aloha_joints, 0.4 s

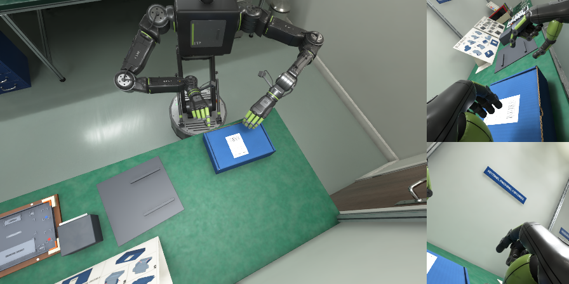R joints 60 37 -89 126 -34 -80 96, 512 -52 958, 83 17 -53, 54 2 84, 34, tips 15 13 124, 16 80 125, 6 43 74, -10 40 66, -21 39 60. L joints 90 60 -90 107 97 -38 -10, 511 150 958, 16 -21 -96, -57 77 -27, 53, tips 15 -12 124, 21 -81 126, 4 -80 125, -13 -81 122, -28 -82 109. Torso joints 359. Base. Camera 916 -172 1740, -37 16 -92, 16 98 10
[1.573, 1.043, -1.567, 1.871, 1.702, -0.664, -0.167, 0.55, 0.015, -0.012, 0.124, 0.021, -0.081, 0.126, 0.004, -0.080, 0.125, -0.013, -0.081, 0.122, -0.028, -0.082, 0.109, 1.047, 0.648, -1.557, 2.191, -0.600, -1.394, 1.671, 0.35, 0.015, 0.013, 0.124, 0.016, 0.080, 0.125, 0.006, 0.043, 0.074, -0.010, 0.040, 0.066, -0.021, 0.039, 0.060, 0.359, 0.000, 0.000, 0.000]

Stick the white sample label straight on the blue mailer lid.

[1.570, 1.244, -1.500, 1.971, 1.839, -0.747, -0.305, 0.55, 0.016, -0.013, 0.124, 0.021, -0.081, 0.125, 0.004, -0.080, 0.125, -0.013, -0.081, 0.122, -0.028, -0.083, 0.109, 1.048, 0.673, -1.551, 2.208, -0.594, -1.386, 1.671, 0.35, 0.015, 0.013, 0.124, 0.016, 0.080, 0.125, 0.006, 0.043, 0.074, -0.010, 0.040, 0.066, -0.021, 0.039, 0.060, 0.359, 0.000, 0.000, 0.000]
